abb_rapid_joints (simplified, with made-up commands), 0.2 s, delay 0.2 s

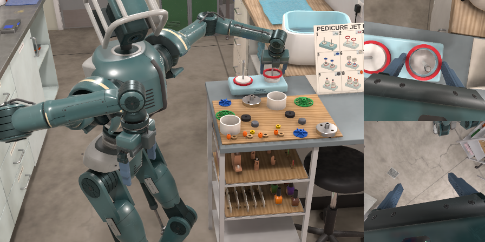R joints 14 111 10 120 -59 100 -148, 299 -376 292, 0 0 -100, 0 100 0, 110. L joints 71 91 -80 83 68 -89 -72, 313 685 88, -19 38 -90, 91 42 -1, 84. Torso joints 428. Base. Camera 873 -1181 1040, -41 74 -53, 89 46 -4
T_ROB_R: MoveAbsJ [14.2,111.4,9.8,120.2,-59.4,99.5,-148.1], v10, fine, tool0;
T_ROB_R: g_MoveTo 110.0;
T_ROB_L: MoveAbsJ [71.0,91.4,-80.1,82.6,67.5,-89.0,-71.8], v10, fine, tool0;
T_ROB_L: g_MoveTo 83.9;
Set_torso [427.8];
Set_base [0.0,0.0,0.0];

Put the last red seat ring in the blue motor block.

T_ROB_L: MoveAbsJ [70.4,91.4,-80.6,82.6,67.7,-88.0,-71.4], v20, fine, tool0;
T_ROB_L: g_MoveTo 79.6;
Set_base [-0.1,0.1,0.0];
